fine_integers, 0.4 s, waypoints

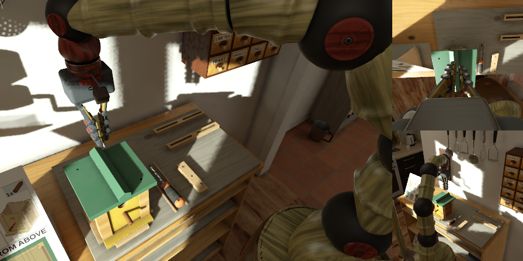R 600 202 293, -1 -1 -100, -23 -97 1, 9. Base. Camera 169 435 739, 41 -62 -67, -78 -62 10
59955,20242,29338,31114,-3614,-96,851,0,0,0

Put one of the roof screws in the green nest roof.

63775,26585,26990,31194,-3608,-33,843,3,6,-4
